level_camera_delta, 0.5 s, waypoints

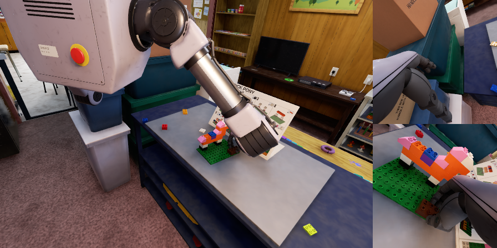R 281 598 732, -1 100 1, -51 -1 86, 25, tips 15 25 124, 22 65 126, 5 65 125, -12 43 55, -28 40 51. L -383 290 1052, 0 100 0, -29 0 -96, 96, tips 15 12 123, 26 -105 124, 5 -106 125, -16 -106 122, -40 -102 103. Base. Camera 642, 3 53 84, 100 -5 0

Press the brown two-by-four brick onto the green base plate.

R499502499500500500485t504536486i498479493m500483493r500500500l500500500 L500500500 B500500500
